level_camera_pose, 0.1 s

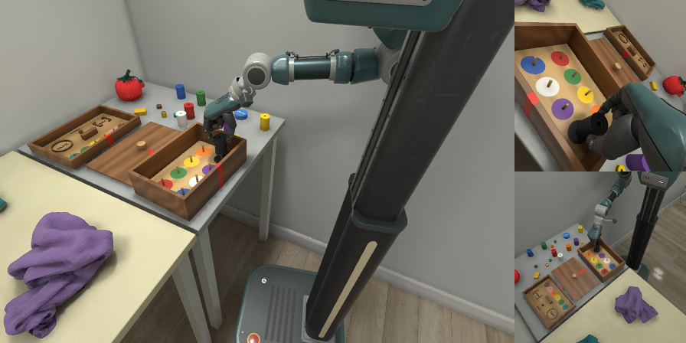R -94 457 642, 1 100 -1, -100 1 7, 18, tips 15 24 124, 16 69 125, 6 45 63, -10 43 56, -22 42 51. Base. Camera 550, 2 67 74, 100 -3 0
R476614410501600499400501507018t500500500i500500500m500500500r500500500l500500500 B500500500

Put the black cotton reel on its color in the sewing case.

R477616410501600499400501507003t501514497i502486497m500500501
